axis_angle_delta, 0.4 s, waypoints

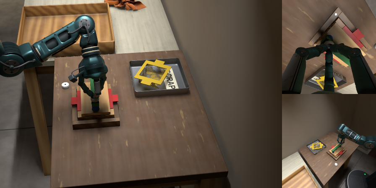R 490 -198 132, 1 1 -100, 36 93 1, 9, tips 0 -14 153, 11 6 152, -11 6 152. Base. Camera -142 -1124 1061, 52 56 -64, 75 -66 2

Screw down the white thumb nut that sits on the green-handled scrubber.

position: 0.0 0.0 0.2; rotation: -0.01 0.01 1.00 42.6; gripper: 1.1; thumb: 0.0 0.1 0.0; index: 0.2 0.1 0.1; middle: -0.2 0.2 0.0
base: 0.0 0.0 0.0
